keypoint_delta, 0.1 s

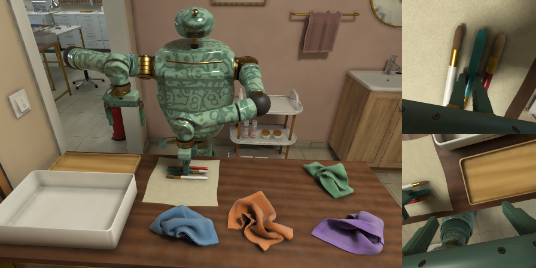R -280 466 870, 1 100 1, -100 1 6, 110. L -60 663 831, 0 100 0, 6 0 100, 13. Base. Camera 686, 0 51 86, 100 0 0

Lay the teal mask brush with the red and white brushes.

R500500500 L500508500499500496499500504 B500500500
